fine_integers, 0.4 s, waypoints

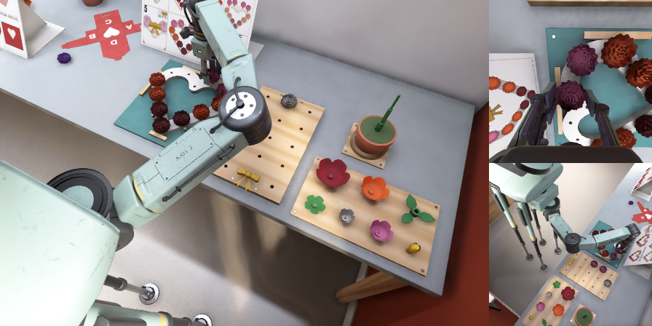R 780 80 888, 0 0 -100, -100 -1 0, 48. Base. Camera 193 -352 1590, 43 23 -87, 46 -89 -1
78024,7952,88793,-22269,22151,34,4847,0,0,0

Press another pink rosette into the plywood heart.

78002,8057,88139,-22254,22137,7,4243,-11,-10,0
